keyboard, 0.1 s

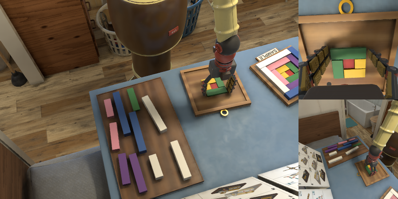R 225 1014 703, 0 100 0, -98 0 -21, 97. Camera 1046, -5 84 55, 100 6 0

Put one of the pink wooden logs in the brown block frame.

> z3
